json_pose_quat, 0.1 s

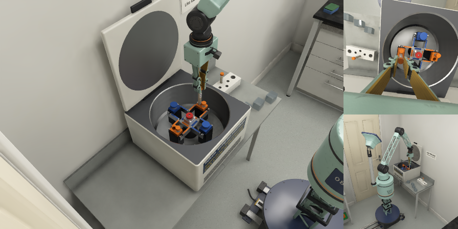R 182 -678 326, 0 0 -100, 100 0 0, 20. Base. Camera 875 -159 1167, -45 -46 -77, -66 74 -6
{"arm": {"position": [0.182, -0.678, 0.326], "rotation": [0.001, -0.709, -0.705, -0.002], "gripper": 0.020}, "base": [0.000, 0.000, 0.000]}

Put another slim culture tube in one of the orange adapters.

{"arm": {"position": [0.182, -0.678, 0.309], "rotation": [0.001, -0.709, -0.705, -0.001], "gripper": 0.000}}
